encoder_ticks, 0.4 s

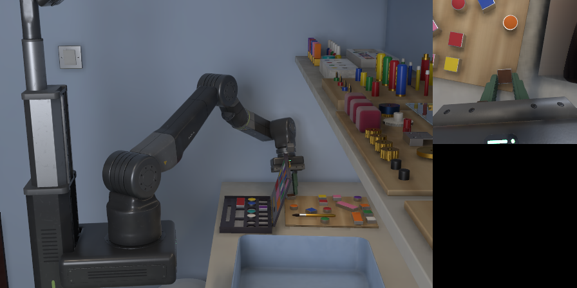R joints -50 73 41 -17 82 139, 573 421 30, 4 -40 -92, -100 -10 0, 27. Torso joints 425. Base. Camera 182 -1568 731, 7 97 -25, 100 -7 -2
1476,2882,2520,1859,2984,3634,27,425,0,0,2048

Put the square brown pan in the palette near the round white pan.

1431,2834,2548,1843,2993,3596,0,425,0,0,2048
